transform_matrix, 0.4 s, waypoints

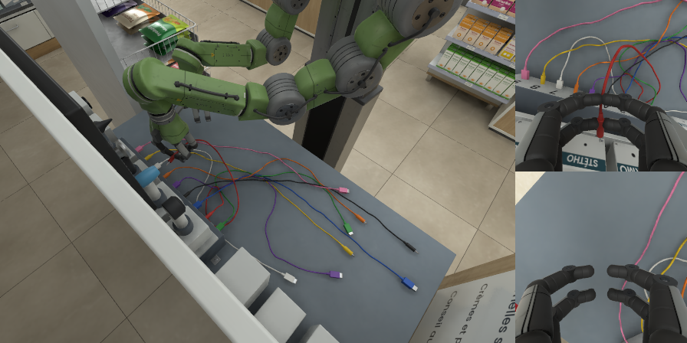R 350 -243 71, 0 0 -100, 50 86 0, 15, tips 19 -16 130, 18 16 130, -18 16 131, -18 -16 131. L 531 -75 185, -1 1 -100, -36 93 1, 0, tips 19 6 131, 18 -6 131, -18 -10 129, -18 10 129. Base. Camera 667 404 821, -35 -38 -85, -75 67 1
right matrix: -0.864 0.504 0.000 0.350 0.504 0.864 -0.003 -0.243 -0.001 -0.002 -1.000 0.071; gripper: 0.015; thumb: 0.019 -0.016 0.130; index: 0.018 0.016 0.130; middle: -0.018 0.016 0.131; ring: -0.018 -0.016 0.131
left matrix: -0.933 -0.361 -0.006 0.531 -0.361 0.933 0.007 -0.075 0.003 0.009 -1.000 0.185; gripper: 0.000; thumb: 0.019 0.006 0.131; index: 0.018 -0.006 0.131; middle: -0.018 -0.010 0.129; ring: -0.018 0.010 0.129
base: 0.000 0.000 0.000

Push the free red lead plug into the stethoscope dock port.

right matrix: -0.864 0.504 0.000 0.350 0.504 0.864 -0.002 -0.243 -0.001 -0.002 -1.000 0.071; index: 0.018 0.015 0.130
left matrix: -0.989 -0.145 0.000 0.557 -0.145 0.989 0.003 -0.079 0.000 0.003 -1.000 0.165; thumb: 0.019 -0.013 0.115; index: 0.018 0.023 0.106; middle: -0.018 0.017 0.109; ring: -0.018 -0.017 0.109
